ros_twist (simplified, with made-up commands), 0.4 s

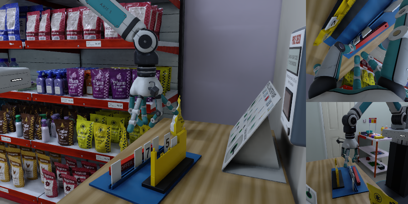R 675 94 151, 0 0 -100, -89 46 0, 22, tips 0 -19 147, 113 -37 129, 11 15 147, -11 15 147, -113 -37 129. Base. Camera 844 -617 380, -20 96 -22, 98 21 0

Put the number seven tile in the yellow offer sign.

twist: {linear: {x: -0.008, y: 0.003, z: -0.090}, angular: {x: -0.01, y: -0.01, z: 0.27}}
gripper: {position: 0.022}
thumb: {thumb_x: 0.000, thumb_y: 0.000, thumb_z: 0.000}
index: {index_x: 0.000, index_y: 0.000, index_z: 0.000}
middle: {middle_x: 0.000, middle_y: 0.000, middle_z: 0.000}
ring: {ring_x: 0.000, ring_y: 0.000, ring_z: 0.000}
little: {little_x: 0.000, little_y: 0.000, little_z: 0.000}
cmd_vel: {linear: {x: 0.000, y: 0.000}, angular: {z: 0.000}}
